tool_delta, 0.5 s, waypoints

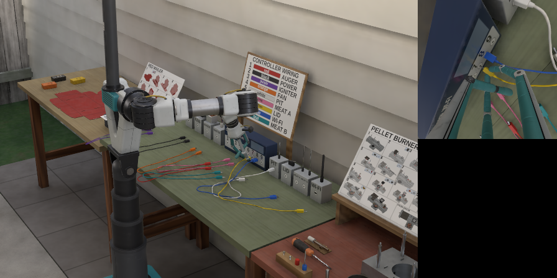R 176 1281 2749, 36 91 22, -76 42 -49, 38, tips 0 54 154, 10 5 201, -10 6 201. Base. Camera 1330, 0 40 92, 100 0 0

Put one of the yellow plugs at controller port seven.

R499482505500500500488t500500500i483499495m516498495
